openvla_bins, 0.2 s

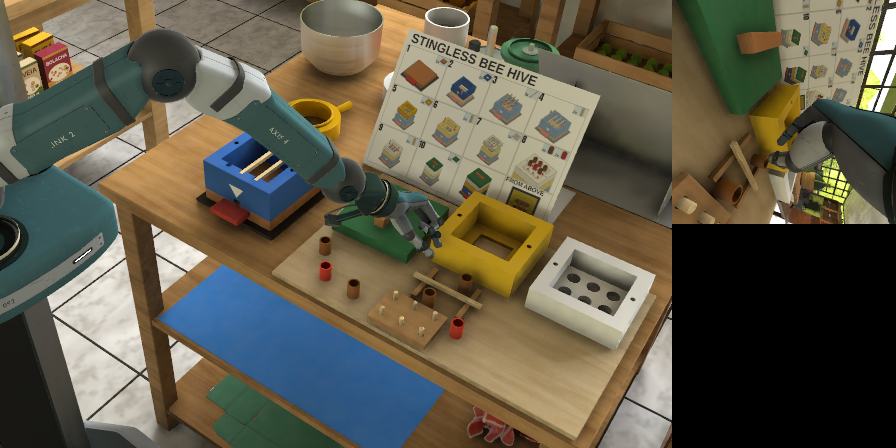R 173 39 1432, 54 81 23, 54 -54 64, 5, tips 15 32 125, 16 62 125, 6 43 74. Base. Camera 1053, 4 -75 -66

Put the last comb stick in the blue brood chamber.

132 148 126 128 132 132 14 128 128 128 128 128 128 128 128 128 128 128 128
